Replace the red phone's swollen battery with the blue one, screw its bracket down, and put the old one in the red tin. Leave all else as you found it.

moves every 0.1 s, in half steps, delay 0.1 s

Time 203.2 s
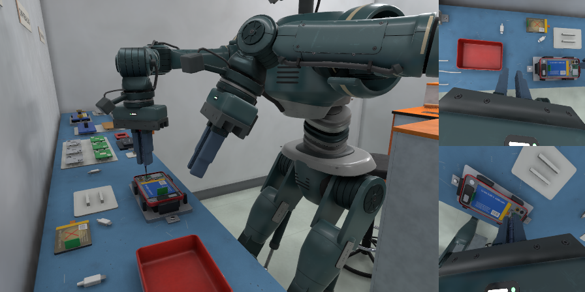C517 R456556403500600500405500531009e451498478 L489542354452587487474500597015e580500322

R500504500500544500500
R500502500500586500500
R500502500500604500500
R500502500500608500500
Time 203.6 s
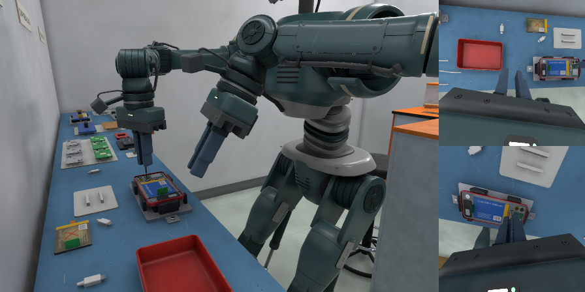C517 R456556403500600500426500567009e451499479 L489542354452587487474500597015e580500322

R500502500500608500500
R500504500500608502500
R500504500500608502500e500494500
R500502500500608500500
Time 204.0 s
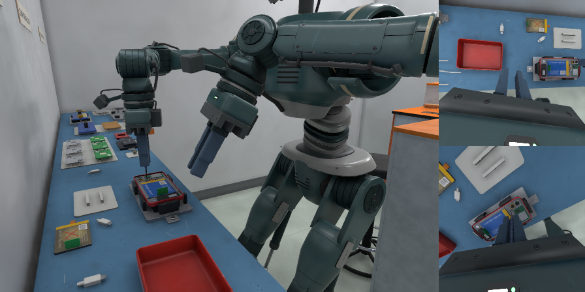C517 R456556404500600500506500600009e451498479 L490542354451587487474500597015e580500322

R500502500500606500500
R500502500500606500500
R500502500500608500500
R500502500500608500500
